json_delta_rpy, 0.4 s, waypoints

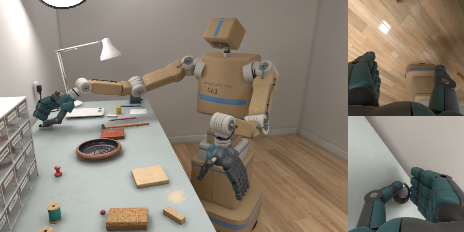R 804 -701 822, 69 -41 -60, -1 -83 55, 21, tips 0 -23 180, 43 23 184, 14 23 184, -14 23 184, -43 23 184. L 646 242 677, -9 1 -100, 0 -100 -1, 156, tips 0 97 180, 43 -93 183, 14 -93 183, -14 -93 183, -43 -93 183. Camera 1588 602 1277, -81 -51 -30, -54 84 1

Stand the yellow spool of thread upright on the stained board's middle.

{"right": {"position": {"x": -0.1, "y": 0.5, "z": 1.7}, "rotation": {"roll": 0.4, "pitch": 0.1, "yaw": 0.4}, "grip": 0.19, "thumb": {"thumb_x": 0.0, "thumb_y": -5.3, "thumb_z": 0.5}, "index": {"index_x": 0.0, "index_y": 2.4, "index_z": 0.0}, "middle": {"middle_x": 0.0, "middle_y": 2.4, "middle_z": 0.0}, "ring": {"ring_x": 0.0, "ring_y": 2.4, "ring_z": 0.0}, "little": {"little_x": 0.0, "little_y": 2.5, "little_z": 0.0}}, "left": {"position": {"x": -0.6, "y": 0.4, "z": 0.6}}}
